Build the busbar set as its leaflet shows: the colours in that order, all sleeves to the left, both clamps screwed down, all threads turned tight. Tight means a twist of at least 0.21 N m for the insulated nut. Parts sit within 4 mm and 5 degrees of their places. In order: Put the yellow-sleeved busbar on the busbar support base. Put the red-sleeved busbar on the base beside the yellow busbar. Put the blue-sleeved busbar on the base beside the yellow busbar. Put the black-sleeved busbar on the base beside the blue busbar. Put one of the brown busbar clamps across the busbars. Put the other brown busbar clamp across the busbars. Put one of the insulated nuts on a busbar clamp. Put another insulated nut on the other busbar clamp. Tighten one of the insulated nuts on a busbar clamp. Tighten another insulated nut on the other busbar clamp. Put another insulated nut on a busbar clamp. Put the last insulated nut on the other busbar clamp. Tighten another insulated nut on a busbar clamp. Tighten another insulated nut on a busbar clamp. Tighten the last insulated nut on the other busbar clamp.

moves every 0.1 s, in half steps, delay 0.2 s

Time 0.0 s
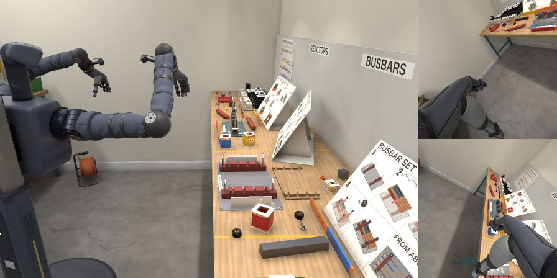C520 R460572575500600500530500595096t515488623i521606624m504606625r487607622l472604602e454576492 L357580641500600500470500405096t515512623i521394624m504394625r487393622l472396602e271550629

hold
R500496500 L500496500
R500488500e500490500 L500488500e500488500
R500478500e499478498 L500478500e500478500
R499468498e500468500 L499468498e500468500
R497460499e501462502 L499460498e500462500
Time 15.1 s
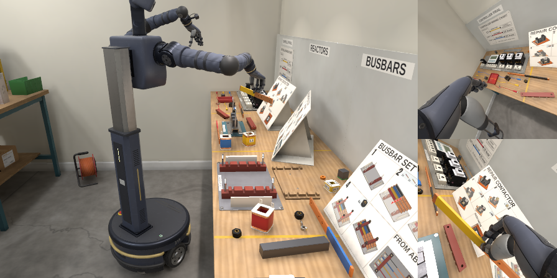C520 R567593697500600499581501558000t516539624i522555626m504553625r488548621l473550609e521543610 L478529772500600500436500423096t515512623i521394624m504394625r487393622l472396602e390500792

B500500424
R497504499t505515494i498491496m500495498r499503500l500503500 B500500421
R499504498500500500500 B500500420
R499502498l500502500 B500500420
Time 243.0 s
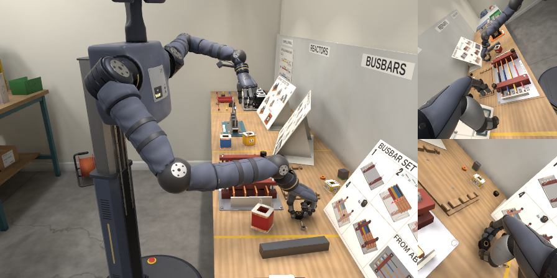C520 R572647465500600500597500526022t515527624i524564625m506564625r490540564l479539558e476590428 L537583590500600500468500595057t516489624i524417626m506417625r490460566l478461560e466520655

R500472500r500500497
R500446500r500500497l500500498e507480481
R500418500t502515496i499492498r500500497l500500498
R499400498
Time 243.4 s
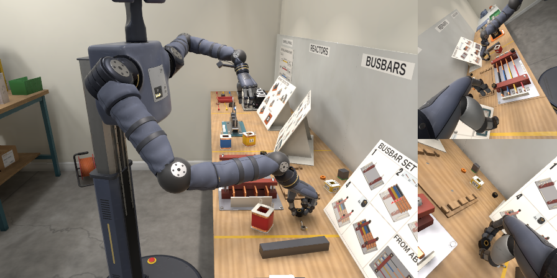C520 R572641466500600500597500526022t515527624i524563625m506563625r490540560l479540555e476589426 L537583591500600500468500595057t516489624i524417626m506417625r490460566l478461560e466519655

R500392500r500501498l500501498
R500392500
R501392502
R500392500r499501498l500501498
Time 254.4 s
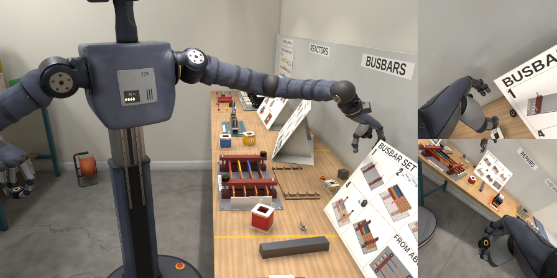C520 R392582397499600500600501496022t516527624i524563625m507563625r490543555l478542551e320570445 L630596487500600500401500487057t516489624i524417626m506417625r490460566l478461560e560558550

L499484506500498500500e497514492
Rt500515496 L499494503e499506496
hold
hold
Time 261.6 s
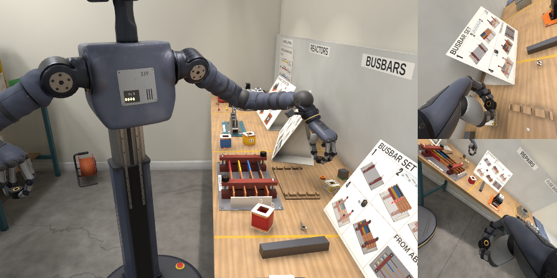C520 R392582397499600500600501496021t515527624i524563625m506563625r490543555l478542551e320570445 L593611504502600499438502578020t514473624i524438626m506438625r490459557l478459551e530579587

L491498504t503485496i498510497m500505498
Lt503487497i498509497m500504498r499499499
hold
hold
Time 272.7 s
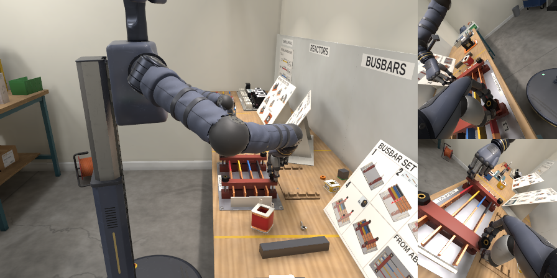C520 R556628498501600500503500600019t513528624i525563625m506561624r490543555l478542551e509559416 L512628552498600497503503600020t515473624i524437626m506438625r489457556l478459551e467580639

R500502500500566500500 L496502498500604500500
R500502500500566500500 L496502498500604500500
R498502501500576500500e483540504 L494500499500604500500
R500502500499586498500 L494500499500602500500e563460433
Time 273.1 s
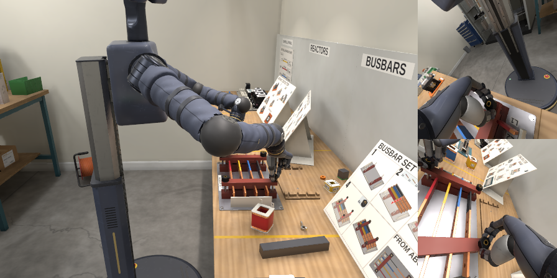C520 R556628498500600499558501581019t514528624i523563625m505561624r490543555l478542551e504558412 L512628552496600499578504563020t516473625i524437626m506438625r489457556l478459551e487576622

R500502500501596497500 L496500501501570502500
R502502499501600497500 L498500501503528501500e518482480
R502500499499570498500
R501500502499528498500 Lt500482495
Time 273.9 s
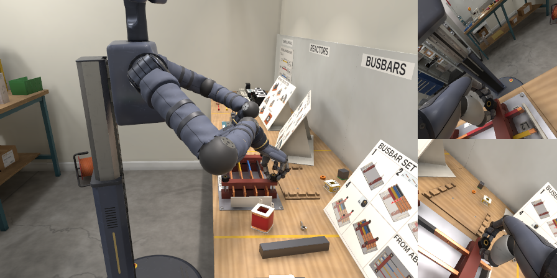C520 R556628497500600500600500507019t514527624i523563625m505561624r490543555l478542551e504573419 L511628552496600502600504507020t515473625i524438626m506439625r489457556l478459551e496570612

R503502501498496501500t500499500i500501500m500501500 L497500499500494500500t500501500i500499500m500499500
R501502502500494500500t499498500i500502500m499502500 L497502499500494500500t500502500i499498500m500498500
R500500500500494500500t500498500i499503500m500504500 L498502501500494500500t500502500i499496500m500496500
R500500500500482500500t500497500i500504500m500504500 L500500500500480500500t500503500i500495500m500495500
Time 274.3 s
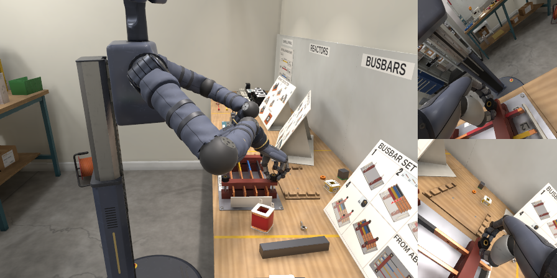C520 R556628497500600499600500509022t514525624i523564625m506561625r490543555l478542551e504572419 L511628552496600501600504509023t515476625i524437626m506438625r489457556l478459551e495570613

R500500500500462500500t500495500i500507500m500508500r500498504l500499503 L501500502500462500500t500506499i500491499m500492500r500500503l500500502
R498500501500436500500t501497500m501507500 L499500503501438497500t501504499r500501504l500501503
R497498499500416500500t501499500r500498507l501498506e495442465 L499500503501416497500t501500500i500496500r500502507l501502506e455510566
R499498498501414502500r500500504l501499503 L499500503499408498500t500498500m500498500l500501503
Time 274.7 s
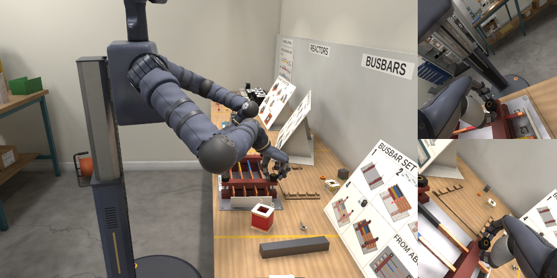C520 R556628497500600499595500530033t514521624i523570625m505568625r490542558l478541552e502567415 L511628552496600501595504530035t515480624i524430625m506431625r490458557l478459552e491572619

R500498500501422502500m500501500r500500504 L501500502499408498500r500499503l500500502
R501498502503430501500l500500502 L501500502499406498500r500500502l500500502
R502498499502434499500r500500502 L498500501500406500500r500500502
R500498500502434499500r500500502 L498500501502408499500r500501502
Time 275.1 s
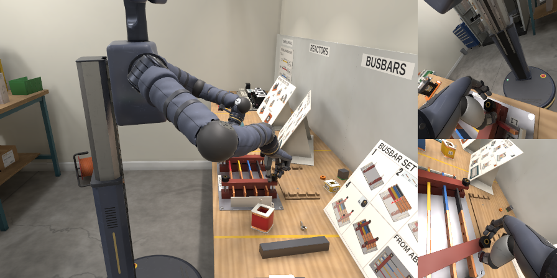C520 R556628497500600499560501580036t515521624i523572625m506572625r490541563l479540556e504558411 L511628552497600499554502584037t515479624i524427626m506428625r490459563l478460556e478575634

R498498501501434502500l500500502 L500500500501412497500l501500502
R500500500500426500500r500499501 L500498500499416498500
R499500503500414500500 L500498500500418500500r500500501
R499498503501406502500 L500500500501416502500
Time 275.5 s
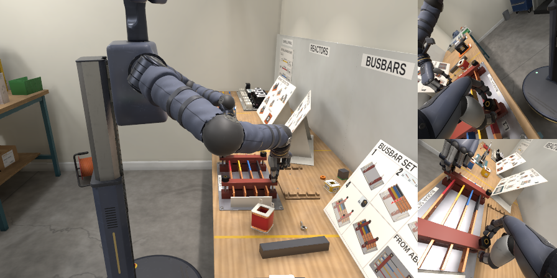C520 R556628497500600500514500599036t515521624i523572625m506572625r490541566l478539559e508558415 L511628552500600498488502599037t515479624i524427626m506428625r490460565l478460559e465576643

R498498501501402502500e554512565 L500500500501412502500
R498500501500400500500 L501502502503408501500l500501500
R498500501499398498500 L501500502502404499500
R498500501497396499500e550494582 L501500502502404499500
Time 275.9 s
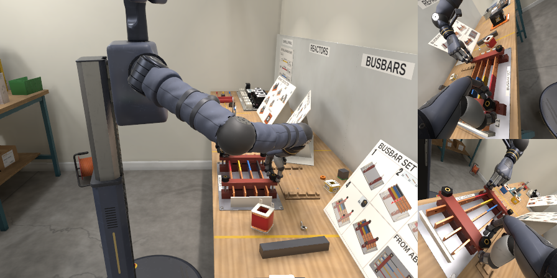C520 R556628498500600501445499584036t515521624i523572625m506572625r490540566l478539559e519561429 L511628552499600498430501572037t515479624i524427626m506428625r490460566l479460559e456586640

R500500500497398499500 L503500501503404501500
R502500499497398499500e539484575 L502500499504418502500
R499500498497398499500 L499502498504454502500
R500498500497416499500 L500502500503484501500
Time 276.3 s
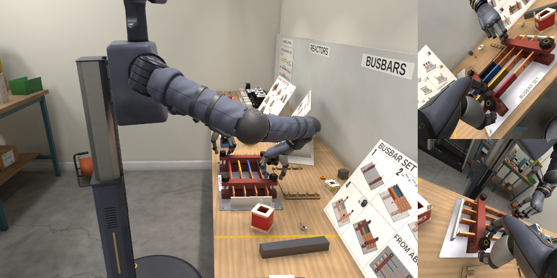C520 R556628498500600501402499522036t515521624i523572625m506572625r490540566l478539559e528560446 L512627553500600498400501509037t515479624i524427626m506428625r490460566l478461559e452601624

R498500501497452499500
L498500501
R500500500500496500500
hold
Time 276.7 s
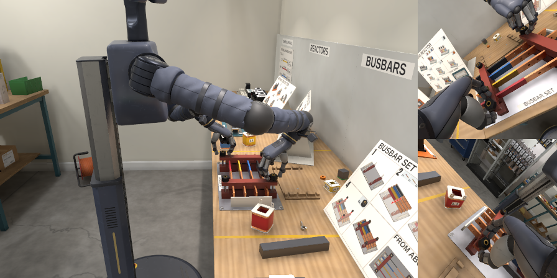C520 R555627498499600500404499472036t515521624i523572625m506572625r490540566l478539559e531559452 L512627553500600499400500495037t515479624i524427626m506428625r490460566l478461559e452602622

R502502499
hold
R500500500499502498500t500504500i501495500m500496500 L500500500500506500500t500495500i500506499m500504500
R499500498499504498500 L499500498500520500500
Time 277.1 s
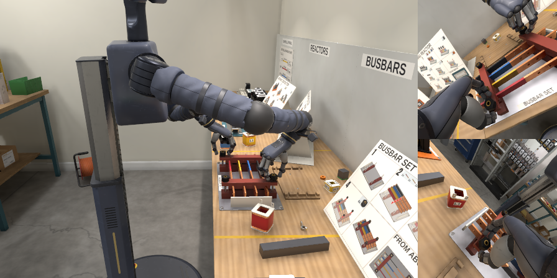C520 R556628498499600500404499471036t515521624i523572625m506572625r490540566l478539559e531559452 L512627553500600500400500495037t515479624i524427626m506428625r490460566l478461559e452602622

R501500497500504500500t500504500i500495500m500496500 L499500498500524500500i500506500m500504500
Rt500504500i500495500m500496500 Lt500496500i500504500m500504500
Ri500495500m500496500 Li500501500m500504500
Rt500503500i500499499m500501500 Lt500496500i500499500m500504500
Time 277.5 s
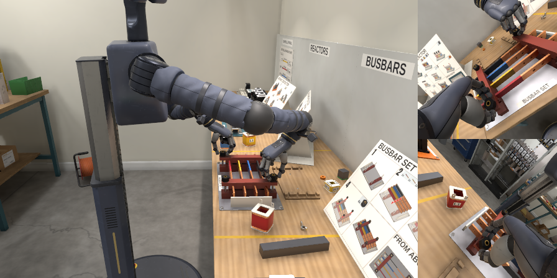C520 R556628498500600500404500473028t515525624i524567625m506568625r490540566l478539559e531559452 L512627553500600500400500507028t515475624i524433625m506432625r490460566l478461559e453600625

Rt500501500i499497499m500499500 Lt500498500i500502500m500501500
Rt501508498i499495499m500496499r500500499l501500499 Lt501492498i499506499m500504498r500500498l501499499
R500500500500510500500t501514496i499491498m500493498r500500497l501500497 L500502500500510500500t501486496i499509498m500507497r500500497l501500497
R498500501500530500500t501516495i499490497m500492497 L500502500500532500500t501484495m500508497l501500497
R498500501500556500500i498490497r500500497l501500497e490502471 L500500500500558500500t501484495i499509497m500509497r500500497l501500497e511456555
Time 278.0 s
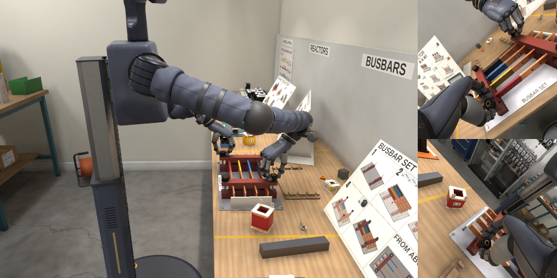C520 R556628498500600500403500474023t515528624i524565626m506566625r490540565l479539559e531559451 L512627552500600500400500509023t515472624i524434626m506434625r490460565l479461559e452599626

R500500500500582500500t502516495r500500497 L500500500500584500500t501487496i499508498m500507498r500500497
R501500502500596500500t502516496r500500497l500500498 L500500500498600501500t500485496i499508498m500508498l500500498
R500500500502600499500r500500497l500500498 L500500500498602501500r500500497l500500498
R500500500502600499500e458498420 L501500502498598501500m499508497l500499498
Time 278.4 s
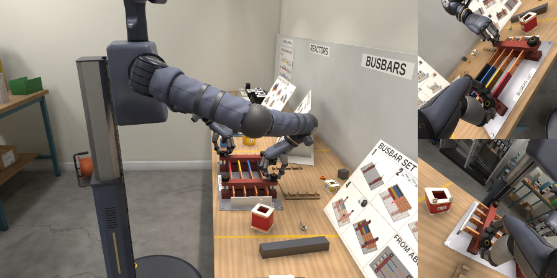C520 R556628497499600499403500523022t515528624i524564625m507566625r490540561l479539555e527561442 L511628552500600501417500556020t517471624i524436625m506435625r490460562l479461555e456587639

R502500499500602500500r500501497l500501498 L501500502498598501500r500499497l500499498
R502500499500602500500 L503500501498598501500
R502500499500600500500 L503500501498598501500
R502500499499596498500r499501499l500501499e454476439 L502500499497600499500t498485495r500499498l500499499
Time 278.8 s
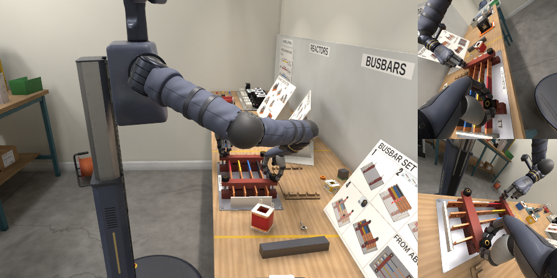C520 R555628498499600499446500584022t515528624i524564625m507566625r490540558l479540553e516560425 L511628553500600501478499598019t517470624i524437625m505435625r490459558l479460553e468574643

R503500498499588498500 L503500498498598501500
R503502498501578497500 L502500496500596500500
R502502496501570497500m499492497r500501499l500501499 L502500496500600500500t497485495r500499499l500499499
R501500497500566500500 L502500496500606500500
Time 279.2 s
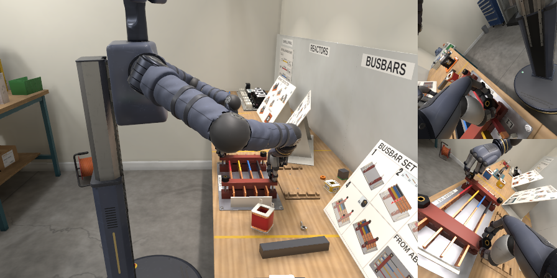C520 R555628498499600499506501600022t515528624i524564625m507566625r490541557l478541552e510556416 L511628553500600500541500591019t517470624i524437625m505435625r490458557l478459552e478572636

R501500497500566500500 L499500496500608500500
R501502497500566500500e481524493 L499500496501602502500
R501502497500574500500 L499498496503568501500
R501500497499582498500
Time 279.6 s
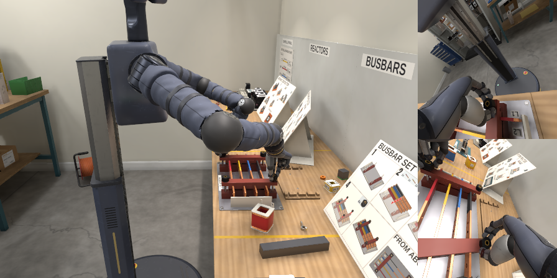C520 R555628498499600500555501584022t515528624i524564625m506566625r490542556l478542551e505555412 L512628553501600499593500536019t517470624i524437625m505435625r490458556l478458551e491570621

R501500497499592498500 L499498496500506500500
R501500497500598500500 Lt496485495m501508497r500499500
R501500497500570500500
R499500496499528498500
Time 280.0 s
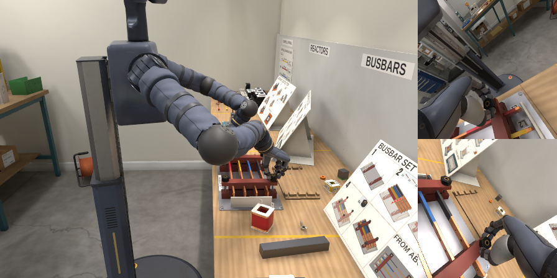C520 R556628498499600500593500537021t516529624i524565625m506566625r490542556l478542551e503565414 L512628553500600499600500507019t517470624i524437625m505435625r490458556l478458551e495568615

hold
R499500496498500501500
hold
Rt500513496i499491498m500494498r500501500 Lt497488496i499505498m500507497
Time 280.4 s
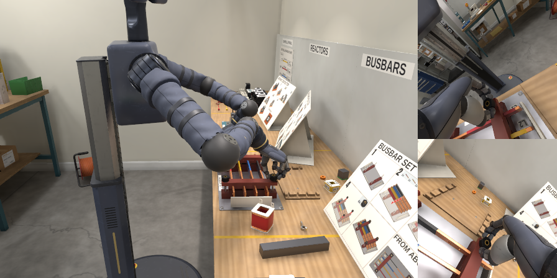C520 R556628498500600500600500506022t516529624i524565625m506565625r490542556l478542551e505571419 L512628553500600499600500507019t516470624i524437625m507435625r490457556l478458551e495568615

R499500496500496500500t500506498i500496499m500497499 L497498495500498500500t499495499i499502500m500503499
R499500496500494500500t500499500i500501500m500501500r500499500 L497500495500496500500t500501500i500499500m500499500
R498500497500494500500t500498500i499502500m500502500r500499500 L498500494502494499500t500501500i500498500m500498500
R499500498500494500500t499497500i499503500m500503500 L499500496502494499500t500502500i500497500m500497500
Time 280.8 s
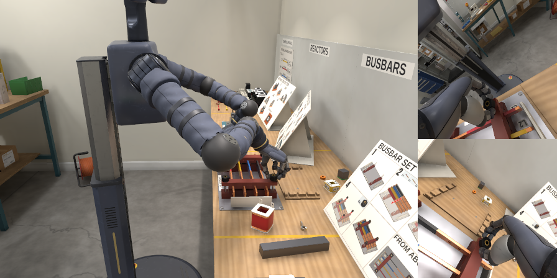C520 R556628498500600500600500508023t517528624i524565626m506566625r490543556l478542551e505570419 L512628553500600499600500508021t516471624i524437625m507434625r490457556l478458551e495568615

R499500498500480500500t499496500i500503500m500504500 L498498497500482500500t500503500i500496500m500496500
R500500500499462503500t499496500i500506499m500504500r500500503l500498503 L499498498500462500500t499506500i499493500m500495500r500502503l500502503
R498500501499438503500i500504499r500499503l500499503 L500500500500436500500i499493500r500503504l500501503e471508543
R498500501500416500500i500502500m500502500r500499507l501498505 L499502503500414500500i499496500r500502506l501502506
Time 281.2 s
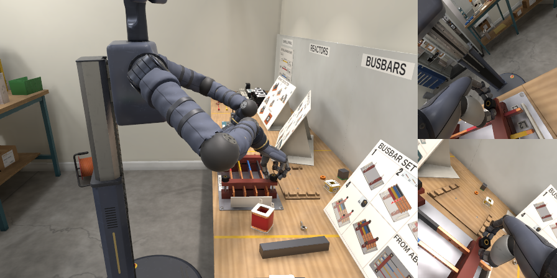C520 R556628497500600500599500515029t516525624i524569626m506569625r490542556l478542551e504569417 L512628552500600499599500516027t516474624i525433625m507431625r490457556l478458551e494569617

R499498503502412499500l500500503 L498500504500402500500t500501500l501500504
R499498503503420501500l500500503 L498500501500398500500i500501500l500500503
R500498500503430501500r500500502l500500502 L500500500498398501500r500500502l500500502e434506566
R501498497500436500500r500500502 L500500500498400501500r500500502
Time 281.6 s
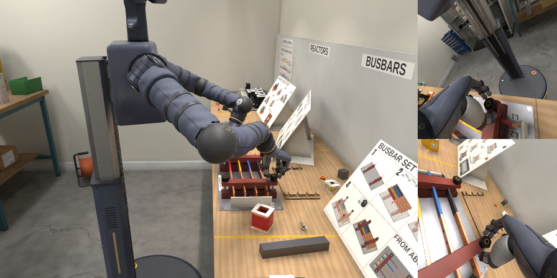C520 R555628498499600499575501566035t516522624i524572625m506572625r490540563l478540556e503560412 L512628552500600500572500569036t515479624i523427625m507428625r490460562l478460556e485572628

R502500499500438500500r500500502 L500500500500404500500r500500502
R501500502501436502500l501500501 L500500500499408498500r500500502l500500501
R500500500501428502500 L497500499499412498500
R498498501502420499500 L497500499500416500500
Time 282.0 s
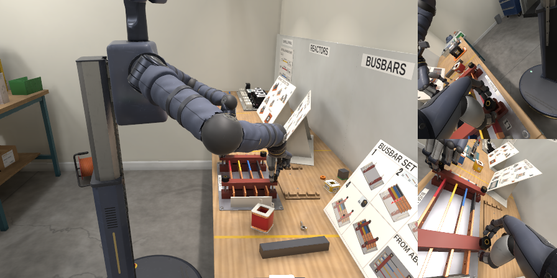C520 R556628497499600499529501596035t516522624i524572626m506572625r490540565l478540558e507556414 L512628553500600500496500600036t515479624i524428625m507428625r490460565l478460558e468573643

R498498501502412499500l500499501 L500500500500414500500l501501501
R501500502500406500500e550512560 L500500500500408500500
R501500502500402500500 L502500499500402500500
R500500500500400500500 L503500501502398499500
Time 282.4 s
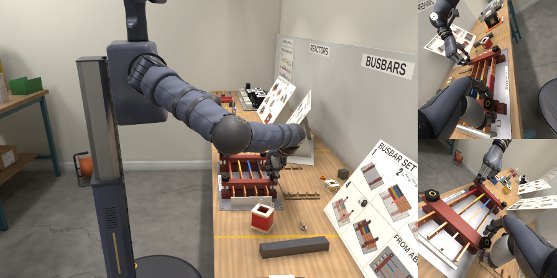C520 R556628497500600500476500597035t515522624i524572626m506572625r490540566l479540559e512560420 L511628553500600500443500582036t515479624i524428625m507428625r490460566l478460559e461579643

R500500500498400501500 L501500502503398501500
R500500500497400499500e547494580 L500500500501398502500
R500500500497400499500 L499500498503418501500
R502502499497400499500 L499502498503456501500
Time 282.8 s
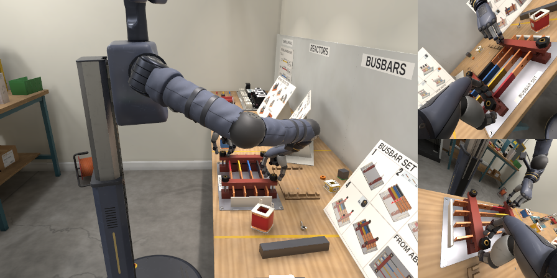C520 R556628498500600501416499554035t515522624i524572626m506572625r490540566l479539559e523562436 L512628553500600499402500521036t515479624i524428625m507428625r490460566l479461560e455595631

R500500500498422501500 L500502500503484501500
R500500500497458499500
R500500500499486498500
hold
